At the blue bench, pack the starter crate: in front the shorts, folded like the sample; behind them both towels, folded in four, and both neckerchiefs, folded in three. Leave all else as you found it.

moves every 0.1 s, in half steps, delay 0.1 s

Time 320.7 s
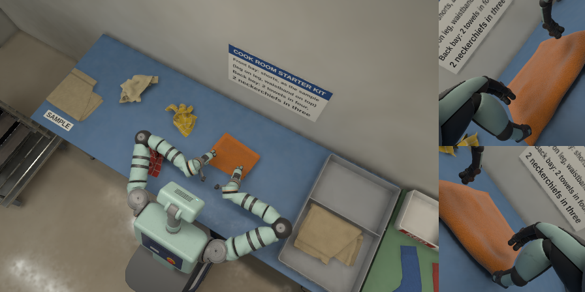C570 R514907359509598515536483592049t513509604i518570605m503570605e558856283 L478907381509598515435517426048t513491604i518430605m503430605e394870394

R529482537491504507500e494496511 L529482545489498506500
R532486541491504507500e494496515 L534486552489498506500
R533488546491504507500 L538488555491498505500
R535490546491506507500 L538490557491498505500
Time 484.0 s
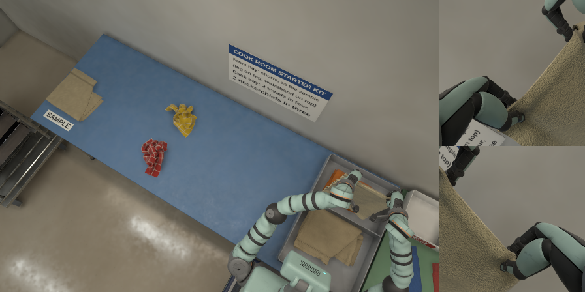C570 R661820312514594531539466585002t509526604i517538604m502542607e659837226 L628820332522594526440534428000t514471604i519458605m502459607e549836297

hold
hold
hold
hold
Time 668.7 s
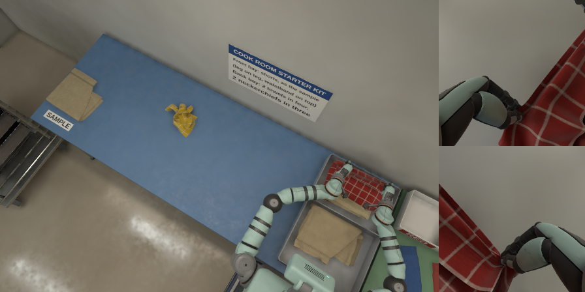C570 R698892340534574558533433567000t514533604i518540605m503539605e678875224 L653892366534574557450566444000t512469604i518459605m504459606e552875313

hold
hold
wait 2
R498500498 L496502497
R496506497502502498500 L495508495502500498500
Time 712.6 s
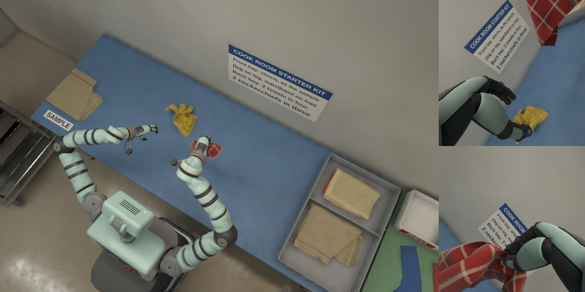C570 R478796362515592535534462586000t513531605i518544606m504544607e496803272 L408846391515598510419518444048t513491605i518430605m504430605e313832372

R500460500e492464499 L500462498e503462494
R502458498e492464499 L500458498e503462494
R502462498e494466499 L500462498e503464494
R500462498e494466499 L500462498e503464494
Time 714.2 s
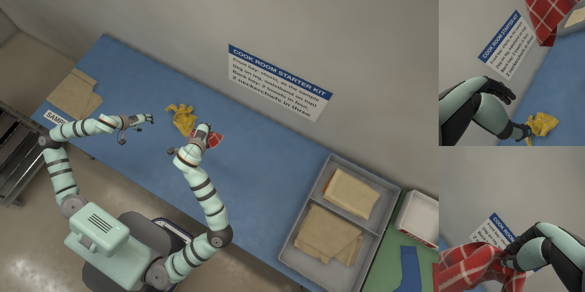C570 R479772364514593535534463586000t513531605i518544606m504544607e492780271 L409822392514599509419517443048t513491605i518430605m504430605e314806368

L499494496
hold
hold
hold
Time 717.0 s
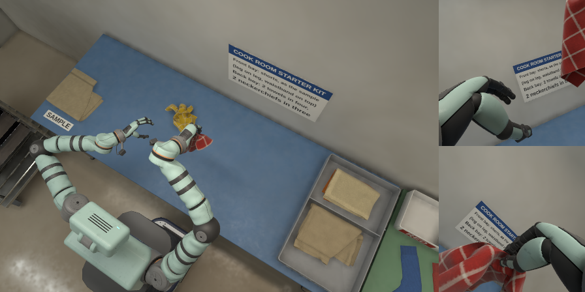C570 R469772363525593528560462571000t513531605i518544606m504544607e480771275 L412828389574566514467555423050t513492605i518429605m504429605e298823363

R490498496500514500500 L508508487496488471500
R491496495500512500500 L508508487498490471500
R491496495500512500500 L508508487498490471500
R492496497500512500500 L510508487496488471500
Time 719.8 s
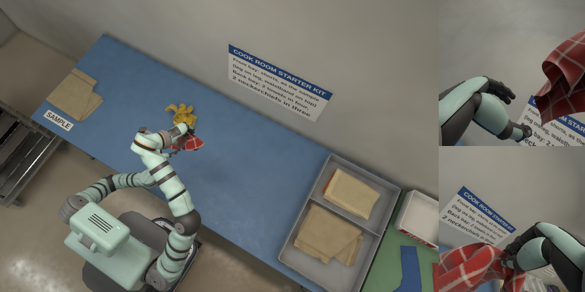C570 R463772363532593520577463551000t512531605i518544606m504544607e466766280 L440836375590490541542542419050t513492605i518429605m504429605e349892342

hold
hold
hold
hold
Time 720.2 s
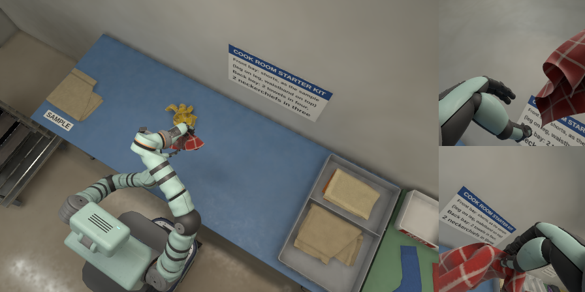C570 R463772363532593520577463551000t512531605i518544606m504544607e466766280 L440836375590490541542542419050t513492605i518429605m504429605e349892342

hold
hold
hold
hold
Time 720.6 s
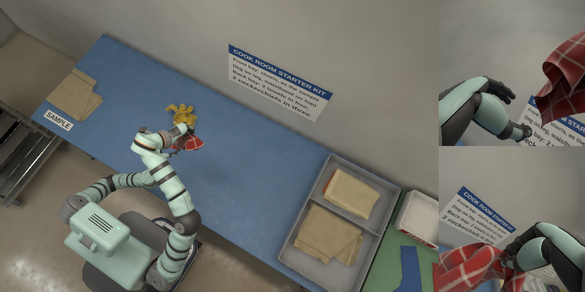C570 R463772363532593520577463551000t512531605i518544606m504544607e466766280 L440836375590490541542542419050t513492605i518429605m504429605e349892342

hold
hold
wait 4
R500498498500496500500 L496500499498504498500
R500496502500488500500 L494502501495508493500
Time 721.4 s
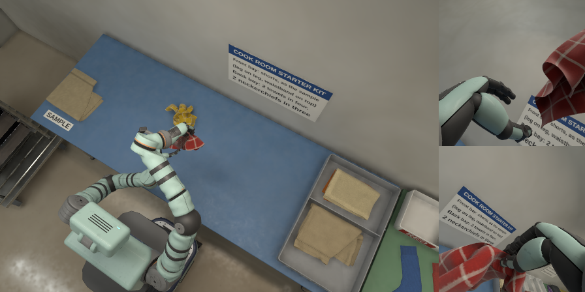C570 R463772363531593521577463552000t512531605i518544606m504544607e466766280 L440837375591490540541541418050t513492605i518429605m504429605e349892342

R501496504502482500500 L491504503491510491500e486510486
R501498506502478500500 L490508502490514488500e486518474
R503498507500476500500 L488508502490516486500e485520469
R503500509500476500500 L487508504490516486500e487520470
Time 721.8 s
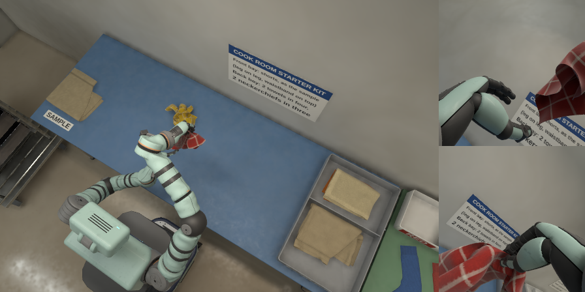C570 R464772365528593526567462564000t512531605i518544606m504544607e472768279 L438839376593484532535531412050t513492605i518429605m504429605e345895338

R501498508500476500500 L489508506488514486500e490516472
R501498508500474500500 L491508507488514486500e494516473
R501496508502474500500 L491506505490516486500e494514471
R503498509502476502500 L491504505490516486500e496512475
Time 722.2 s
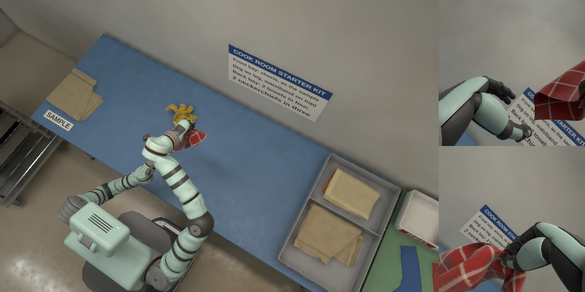C570 R464772368522592531554462575000t513531605i518544606m504544607e478772279 L436841377595477522527520406050t513492605i518429605m504429605e343899331

R503498509500476502500 L491502505490516486500e494508485
R501498508500476500500 L491502505490514486500e494506487
R501498508500474500500 L491502507488514486500e498506486
R501498508500474500500 L493500505488516486500e495504491
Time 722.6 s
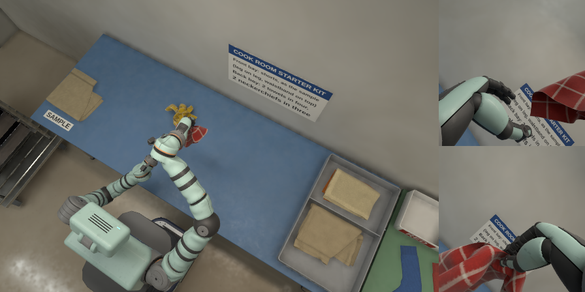C570 R464772370517593534541462583000t513531605i518544606m504544607e481775279 L434841379594469515519511402050t513492605i518429605m504429605e342900329

R501496508502476500500 L495500503490516486500
R501496508502476500500 L495498505490514486500e496500497
R503498509500476500500 L493498505490514486500e499502494
R503498509500476500500 L495498505490516486500
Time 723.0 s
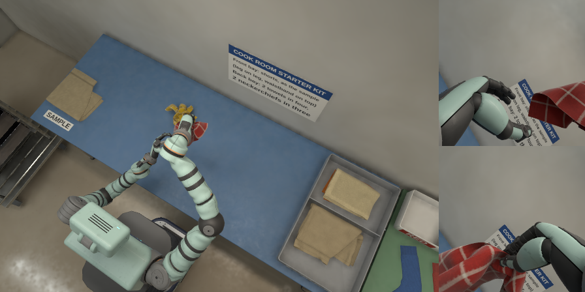C570 R464772373510593537525462589000t513531605i518544606m504544607e485779280 L433841380591460507508501400050t513492605i518429605m504429605e341901327

R501498508500474500500 L497498508488516486500e500500502
R501496508500474500500 L497498508488516488500e502500498
R501498508500476500500 L497498506490514488500e499500504
R501498508500476500500 L499498506490514486500
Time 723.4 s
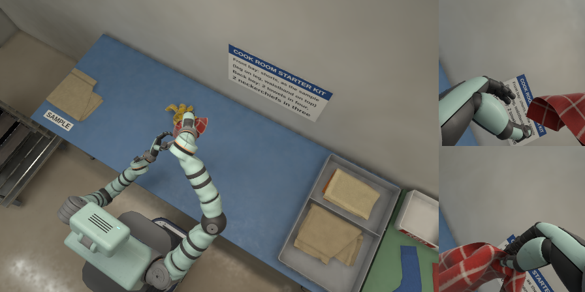C570 R465772375502593537505463593000t513531605i518544606m504544607e487784283 L432841382587450499494492401050t513492605i518429605m504429605e340901327

R501498508502476500500 L499498508490516486500e501498506
R501496508502476500500 L499496508490516486500e499496508
R501498508500474500500 L499496506488516486500
R499498508500476500500 L501496506488514488500
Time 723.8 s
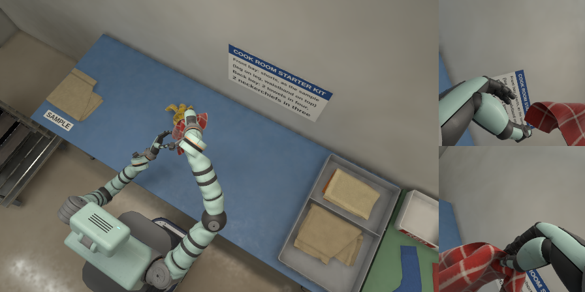C570 R465772378496593538490462592000t513531605i518544606m504544607e487786285 L432841383581442494482486403050t513492605i518429605m504429605e340900328

R499498508500482500500 L501496504491512491500
R499496504500486500500 L500496502495508493500
R500496500 L498496500497504495500
hold
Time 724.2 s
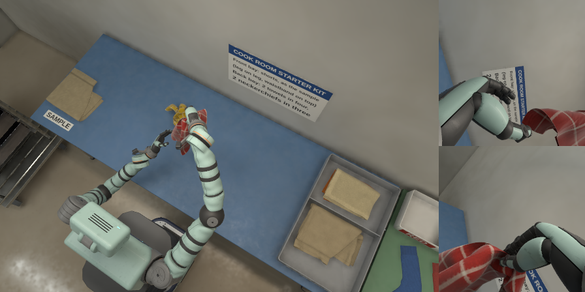C570 R465772380491593537477462590000t513531605i518544606m504544607e485788288 L432841385576436491473481405050t513492605i518429605m504429605e339899331

hold
L500496498
hold
hold
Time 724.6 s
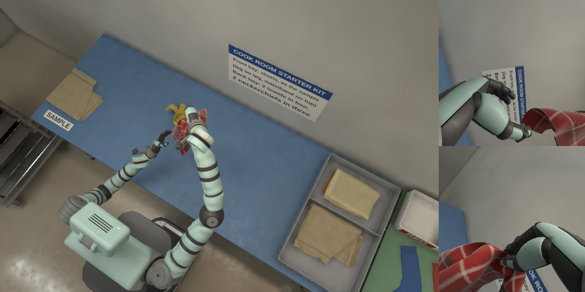C570 R465772379491593537478462590000t513531605i518544606m504544607e485788288 L432841385576436491473481406050t513492605i518429605m504429605e339899331

hold
hold
hold
hold
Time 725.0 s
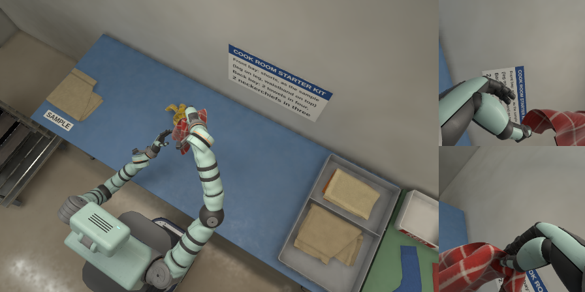C570 R465772380491593537478462590000t513531605i518544606m504544607e485788288 L432841385576436491473481406050t513492605i518429605m504429605e339899331

hold
hold
hold
hold
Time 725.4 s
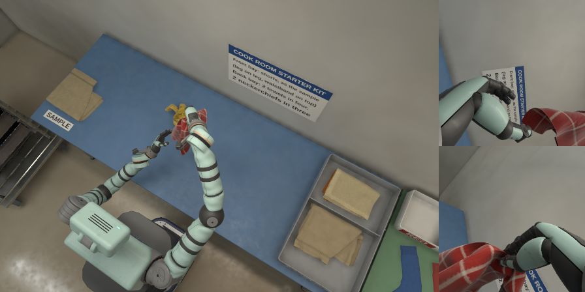C570 R465772380491593537478462590000t513531605i518544606m504544607e485788288 L432841385576436491473481406050t513492605i518429605m504429605e339899331

hold
hold
hold
hold
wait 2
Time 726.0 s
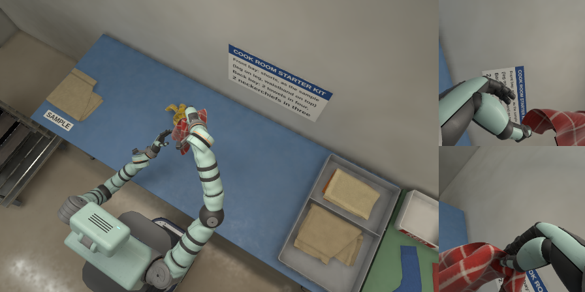C570 R465772380491593537478462590000t513531605i518544606m504544607e485788288 L432841385576436491473481406050t513492605i518429605m504429605e339899331

hold
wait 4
L507492497t500498500i500503500m500502500
L513486496t500496500m500501500
L515484496t501484498i500510499m500505499
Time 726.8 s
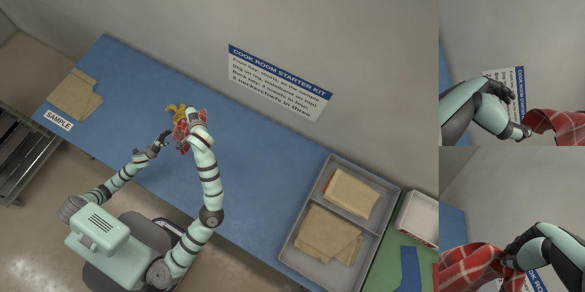C570 R465772380491593537478462590000t513531605i518544606m504544607e485788288 L433840385576436491473481406050t513492605i518429605m504429605e340899331

L515484496t500496500i500503500m500501500
L515484496t500502500i500499500m500501500
L515484496
L515484496
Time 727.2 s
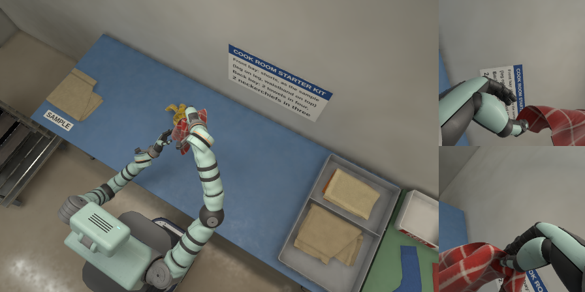C570 R465772380491593537478462590000t513531605i518544606m504544607e485788288 L436837384576436491473481406039t513485604i518435605m504432605e344898332

L515484496
L515484496502500500500
L515484496
L515484496
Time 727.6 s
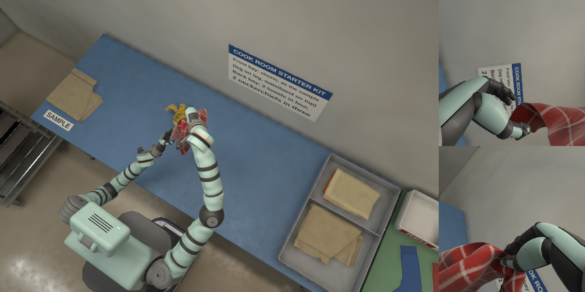C570 R465772380491593537478462590000t513531605i518544606m504544607e485788288 L440834384576436491473482405044t513489604i518432605m504432605e348897333

L514484498
L514484498
L513486496
L507490497
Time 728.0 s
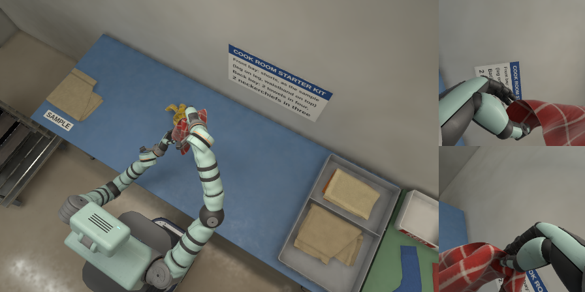C570 R465772380491593537478462590000t513531605i518544606m504544607e485788288 L444832384576436491473482405044t513489604i518432605m504432605e352896335

hold
L498496498
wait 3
Lt500495500i500505500m500505500
hold
